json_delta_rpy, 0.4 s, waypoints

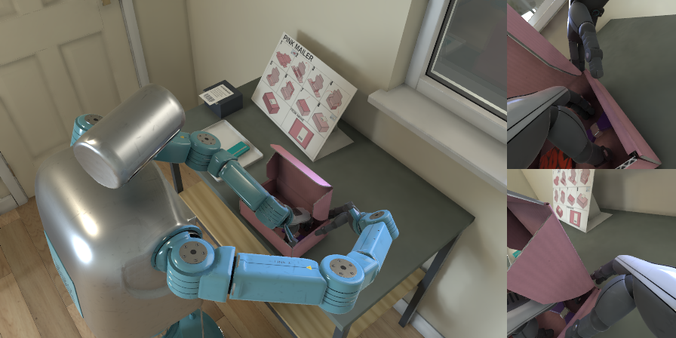R 531 -187 80, -56 55 -62, 82 46 -35, 89, tips 15 -5 124, 21 98 126, 4 99 125. L 471 -142 22, 0 0 -100, -99 -11 0, 64, tips 15 -7 125, 21 -86 125, 4 -86 125. Base. Camera -104 -682 1173, 41 54 -74, 79 -61 0

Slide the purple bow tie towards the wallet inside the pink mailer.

{"right": {"position": {"x": -0.5, "y": -0.4, "z": -0.3}, "grip": 0.92, "thumb": {"thumb_x": 0.0, "thumb_y": 0.8, "thumb_z": 0.6}, "index": {"index_x": 0.3, "index_y": 2.9, "index_z": -1.1}, "middle": {"middle_x": -0.1, "middle_y": 0.4, "middle_z": 0.0}}, "left": {"position": {"x": 0.3, "y": 1.0, "z": -2.8}, "rotation": {"roll": -0.1, "pitch": -0.2, "yaw": 0.0}, "grip": 0.66, "thumb": {"thumb_x": -0.1, "thumb_y": -1.5, "thumb_z": 0.0}, "index": {"index_x": 0.0, "index_y": 1.9, "index_z": 0.0}, "middle": {"middle_x": 0.1, "middle_y": 0.6, "middle_z": 0.0}}, "base": {"forward": 0.0, "left": 0.6, "turn_left": 0.0}}
